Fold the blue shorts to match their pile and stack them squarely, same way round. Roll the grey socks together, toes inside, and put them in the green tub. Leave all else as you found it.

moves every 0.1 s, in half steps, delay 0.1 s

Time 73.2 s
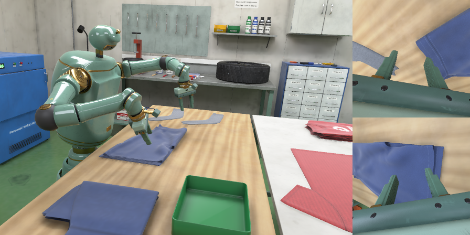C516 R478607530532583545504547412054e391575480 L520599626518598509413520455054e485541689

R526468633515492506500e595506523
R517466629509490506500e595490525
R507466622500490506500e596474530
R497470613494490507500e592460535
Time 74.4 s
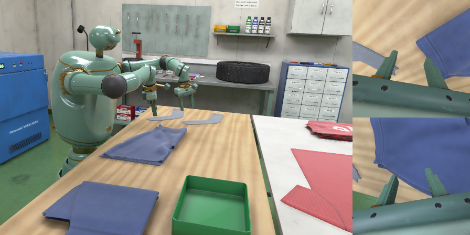C516 R476596589517595526509525404054e443549504 L520599626518598509413520455054e485541689

R494500498473508493500e514428541
R496500491475508491500e508434541
R499498487477508492500e503444534 Le500500500
R500498485481508493500e500452531
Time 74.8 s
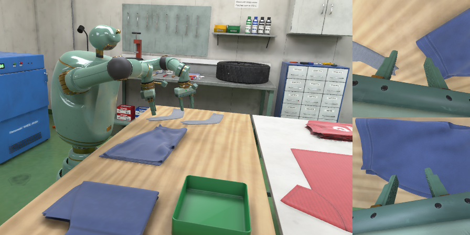C516 R475597588523597506504505400054e447533514 L520599626518598509413520455054e485541689

R502498484484508491500e497458526
R504496486486506492500e498468522
R501496490489504495500e498476516
R500496492492504498500e497480512
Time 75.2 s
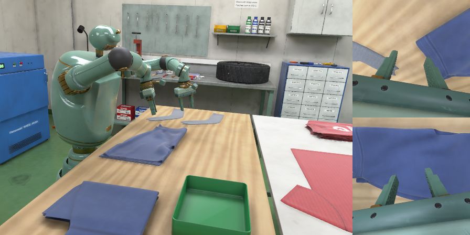C516 R476597585529596493499493400054e446524520 L520599626518598509413520455054e485541689

hold
hold
hold
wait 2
R498500506 L500498500500498500500
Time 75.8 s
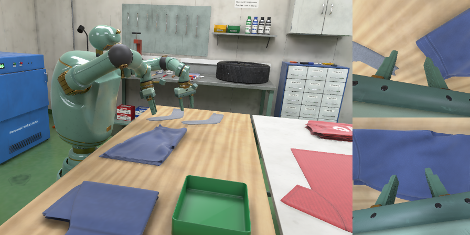C516 R476596584529595490497490401054e446522521 L520599626518598509413520455054e485541689

R499502512 L500498500498496501500
R500502523499504498500 L502500501495492503500
R502504532499506498500 L504500501493486502500
R504506540498506499500 L504502501493482504500
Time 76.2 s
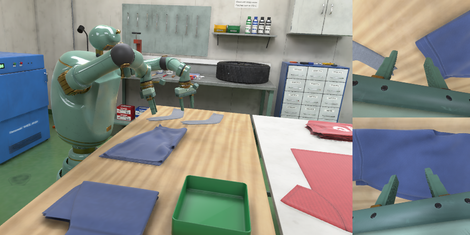C516 R476597586529595489496490401054e447521524 L520599626517598508414518452054e485541689

R504510547498506499497 L502504499493480504500
R504512549498506499500 L502504499491480504500
R504514547498506499500 L502504501490480506500
R504514547498506499500 L502506501490480506500
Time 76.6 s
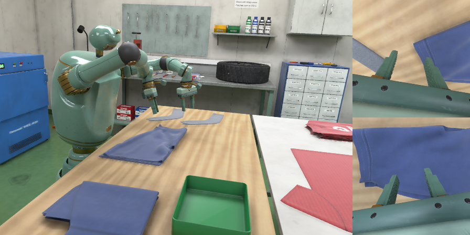C516 R477599596529595486491488401051e452520537 L521600626513599504422513439054e485542690

R504516547498508499500 L502510501491480504500
R504518547496508499500 L500510500491478504500
R505518545497506497497 L499510502490478506500
R505518543499506498500 L499510502490480506500
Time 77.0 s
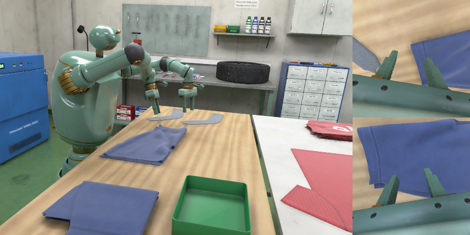C516 R478603607528594481485485402050e455521550 L522602626508600498434504425054e485543691

R505520543498506499500 L500512500490480506500
R507520543498506499500e510526548 L498514499490478506500
R508520541498508499500e505522549 L498514501491480504500
R506522541498508499500e503522551 L498516499491480504500
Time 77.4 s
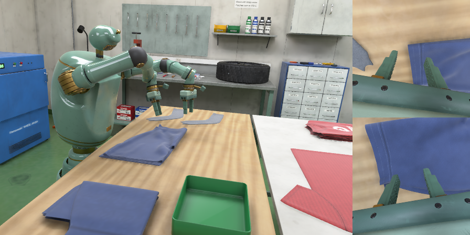C516 R480608617527594478480483404048e457525562 L522605626504600492447495416054e484546694

R506522541499506498497 L498516501491478504500
R506524539499504498500 L496522501493478504500
R509524538498502499495e503536542 L494530500493478504500
R509526536498502499500e508550533 L491536502493478502500
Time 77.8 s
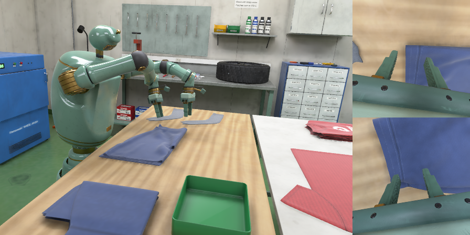C516 R482613626527593475475481405043e457530573 L521610626503599486461489408054e484548696

R510530534e510560523 L487542503493480502500
R509528529e511566513 L487540503493482502500
R508524523e512574501 L487538503494486500500
R506516516e510570503 L491524502496490499500
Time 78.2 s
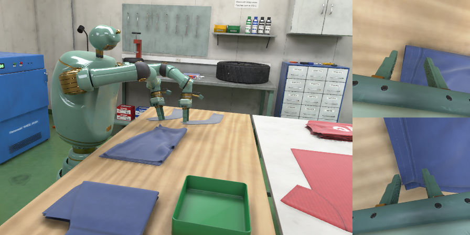C516 R484620633526593474475480405043e459543579 L519619626504598482476484404054e483553700

R504512509e505550497 L494516500498494501500
Re502526501
R498500499498500499500 L498500501500498500500
hold
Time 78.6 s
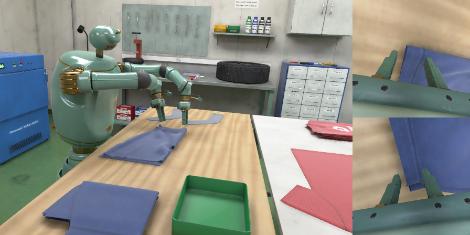C516 R485622635527593474475481405043e460554579 L518622627504598481480482404054e483555701

hold
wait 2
R500500500 L501500498
hold
hold
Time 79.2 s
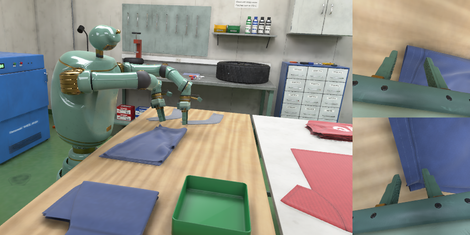C516 R485622635527593473475480405043e460553579 L518622627504598481480482404054e483555701

R500498500
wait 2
R498504499 L499504498
R498512499 L499510498
R496518499 L499518498
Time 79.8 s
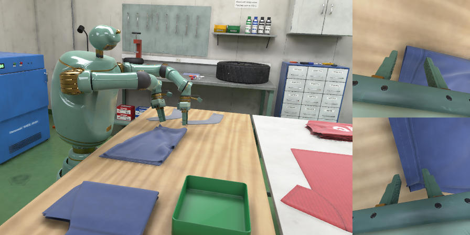C516 R485622634527593473475480405043e460554579 L518623626504598481480482404054e483555701

R499522498 L499522498
R499522498502500499500 L499522498
R496522499 L499520496502500499500
R496522499 L499522496
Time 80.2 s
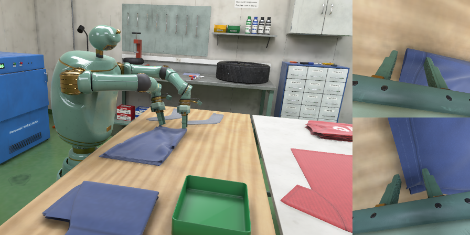C516 R485627634527593474475481405043e460557579 L518627626504598481480482404054e483558700

R499522498500498500500 L499522498
R499518498 L499518498
R498514499 L499512498
L498506499
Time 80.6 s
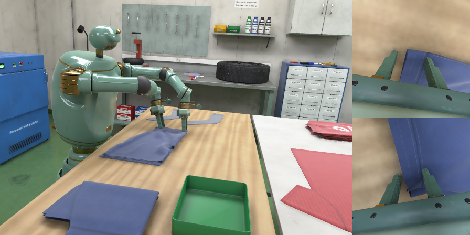C516 R484632634527593474475481405043e460560579 L518632625504598482480483403054e484560698

R498502499500500500503
hold
hold
hold
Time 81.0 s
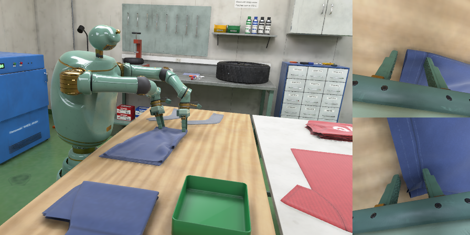C516 R484632634527593475475481405044e460560578 L518632625505598482480484403054e484560698

hold
R500504500498502501496e499512498 L499504498496500501493
R499504498496502501492e498516499 L498504493493500502488
R499502496496502501500e499514502 L498504491493502502500
R498502491495502503494e498518501 L499504489494502500493
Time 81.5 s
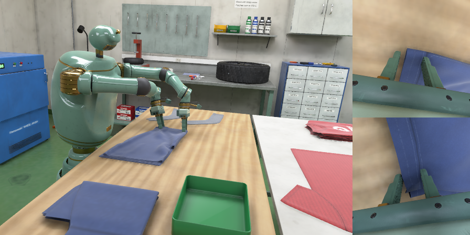C516 R484632634527592473474480405037e460562579 L518632625504598481480482404043e484561699

R498502491493502502500e496528501 L497504487492500500500
R498502493493502502497e495534503 L499502489491500502494
R497502495493502502500e493546504 L498504491489500503500
R500502494491502502495e488556505 L500502492489500501492
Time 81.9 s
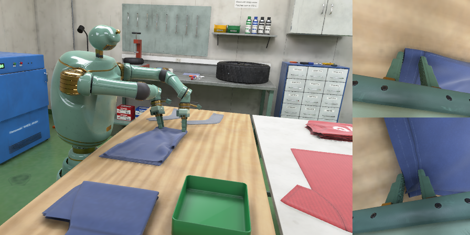C516 R484632633525592469473475407028e459567579 L517632623503597476480477405031e483562699

R500504494e484566506 L499504489487502501500
R500504494494502500496e480566505 L501502490487502501495
R500504494e487540503 L501504490487500503500
R500502494498500499490e499508498 L500502492489500501490
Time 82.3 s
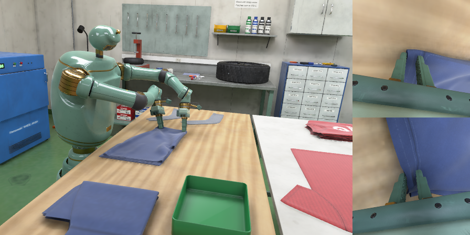C516 R483632632524590464472471408020e456580580 L517632622501595468479469407020e482564702

R498502491500500500490e504492493 L498502491494500500490
R498500493500500500494e505486495 L498500491496500499494
R499500496499500502494 L499500496498500499494
R499500498499500502495 L500500500500500500494
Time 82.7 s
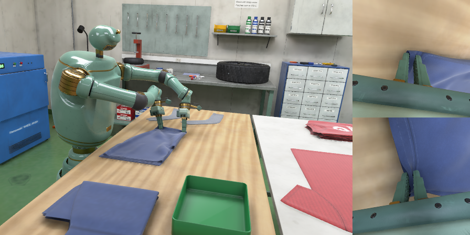C516 R483632631524590464472471408010e456580579 L517632620501593464479465409011e482565702

R500500500500500500495 L500500500500500500494
R501500498500500500495 L500500500500500500495
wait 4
R498494499502498499500 L499494498502500499500
R499484498507498498500e511484482 L499484498507500498500
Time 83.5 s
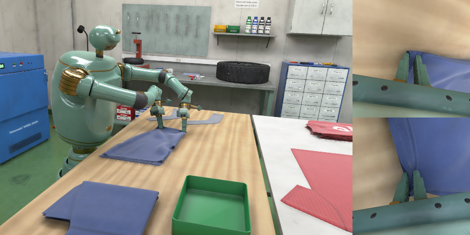C516 R483632631524590464472471408010e457579579 L517632621501593464479465409011e482565703

R499476496509498498500e515472475 L499476496511500499500
R497472495511496499500e513474475 L498470493513498499500
R497470495511496499500e510482472 L498470493513498497500
R497468495511498499500e509486473 L497470495513500497500
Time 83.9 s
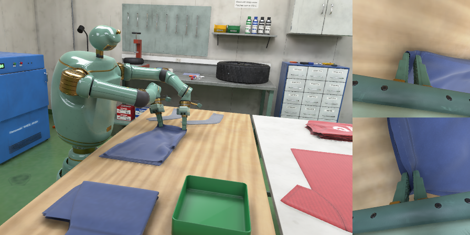C516 R483628630526592470474477406010e459575574 L517628620502596471480471406011e483561700

R497468495509498498500e509488475 L497470495513500497500
R499470496509496498500 L499470496513500497500
R497476495509496498500 L499472496511500497500
R497480495506498500500 L499478496509498498500
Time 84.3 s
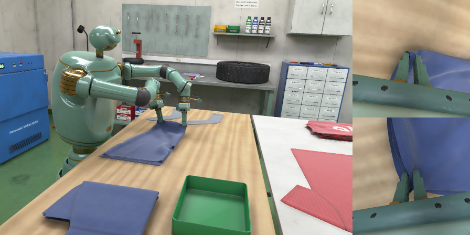C516 R483622629528593477476483404010e461572568 L517622619504598479480480404011e485555695

R499488498 L499488498
hold
hold
hold
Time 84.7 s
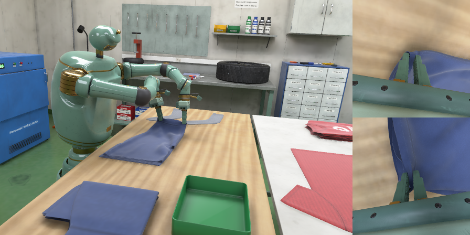C516 R483618628528594481477487404010e462571566 L517619618505599484480485403011e485552693

R500506500
R499512502
R501512502
R502510501501500498515
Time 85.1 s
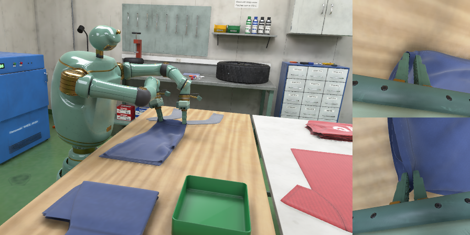C516 R483620628528594481477487404010e461572567 L517619618505599484480485403011e485552693

R500504500
R498496499500500500530
R498492499
R500492500500500500517
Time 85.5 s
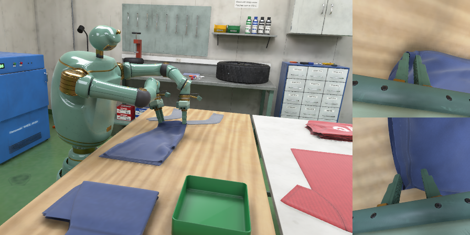C516 R483621628529594481477487404043e461572567 L517619618505599484480485403011e485552693

R500492500
R500490500
R499490502 L499492498
R499492504502498501504 L497486495
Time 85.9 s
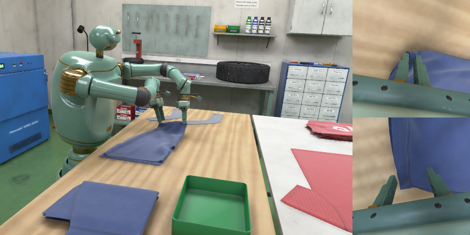C516 R483619628529594481477487404060e461571567 L517619618505599484480485403011e485552693

R498490506 L497480495502500499500
R500488508502500499500 L497476495504500499500
R499486510502500499500 L498474493504500499500
R499486510502500501505 L498474493
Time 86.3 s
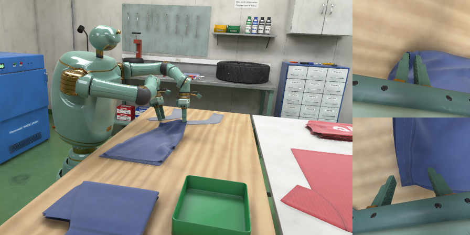C516 R483617629529594482477488403064e462570567 L516616617505599485480486403011e485550692

R500486508 L498474493502500499500
R500486508502500499500 L498474493504500499500
R500488506 L498478493
R501490504 L499484496
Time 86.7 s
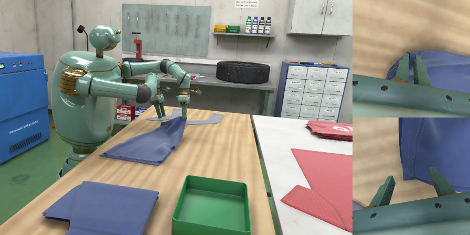C516 R484614632529594483477490403069e462568568 L516610616506599488480489403011e485546689

L501490498
R499498502500498500500 L498496499
hold
hold
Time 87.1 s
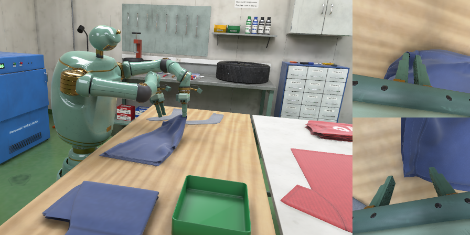C516 R484613632529594484478490403069e462567569 L516607615506599488480490403011e485545689

hold
R502504499
R509512498500502500497
R515520498
R518526496
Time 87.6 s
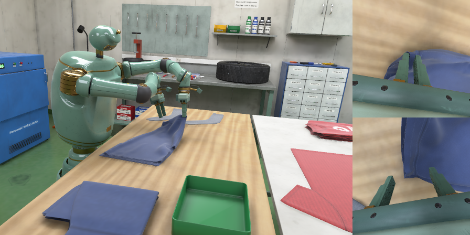C516 R485614632529594484477490403069e462568569 L516607615506599488480490403011e485545689

R518528494498500499500
R514530493
R508528494
R503528490500500500485
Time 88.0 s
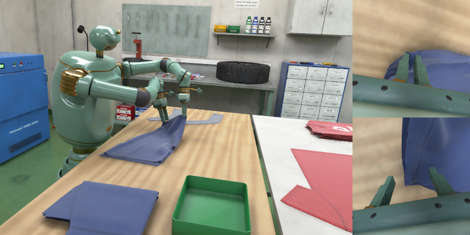C516 R489620631529594483477489403066e461573569 L516608615506599488480490403011e485545689

R498528483
R497526479500500500496
R499526481
R500528485498500499497
